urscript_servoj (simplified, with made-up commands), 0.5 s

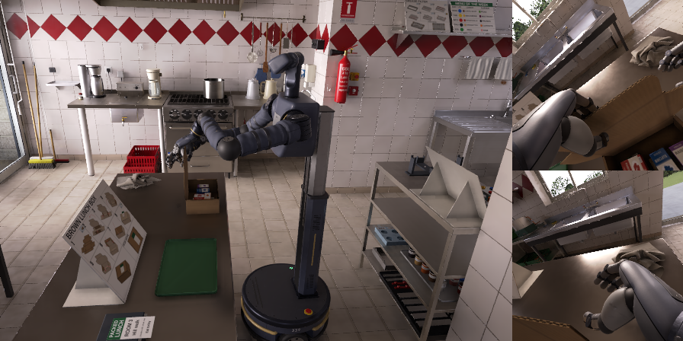R joints 28 43 -37 92 66 -30 51, 619 -168 1022, 16 81 -56, 98 -20 0, 51, tips 15 14 124, 21 80 125, 4 80 125, -13 80 122, -27 83 109. L joints 80 24 -80 103 47 -88 75, 564 25 1125, 0 0 -100, -100 2 0, 23, tips 15 -29 124, 21 -66 125, 4 -67 125, -13 -65 122, -28 -68 110. Torso joints 829. Base. Camera 497 1674 1740, -16 -91 -38, -99 16 3
right: servoj([0.4909, 0.7584, -0.6379, 1.6140, 1.1494, -0.5308, 0.8827])
right: rq_move(119)
right: set_thumb([0.015, 0.014, 0.124])
right: set_index([0.021, 0.080, 0.125])
right: set_middle([0.004, 0.080, 0.125])
right: set_ring([-0.013, 0.080, 0.122])
right: set_little([-0.027, 0.083, 0.109])
left: servoj([1.4016, 0.4111, -1.3954, 1.7941, 0.8178, -1.5434, 1.3016])
left: rq_move(194)
left: set_thumb([0.015, -0.029, 0.124])
left: set_index([0.021, -0.066, 0.125])
left: set_middle([0.004, -0.067, 0.125])
left: set_ring([-0.013, -0.065, 0.122])
left: set_little([-0.028, -0.068, 0.110])
set_torso([0.829])
set_base([0.000, 0.000, 0.0000])

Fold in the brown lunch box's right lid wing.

right: servoj([0.4882, 0.7521, -0.6398, 1.6115, 1.1412, -0.5275, 0.8843])
right: set_little([-0.028, 0.082, 0.109])
left: servoj([1.3933, 0.4099, -1.3999, 1.7926, 0.8080, -1.5367, 1.3048])
left: rq_move(235)
left: set_thumb([0.015, -0.035, 0.124])
left: set_index([0.021, -0.057, 0.126])
left: set_middle([0.004, -0.058, 0.125])
left: set_ring([-0.013, -0.057, 0.122])
left: set_little([-0.028, -0.059, 0.110])
set_base([0.000, 0.000, -0.0001])
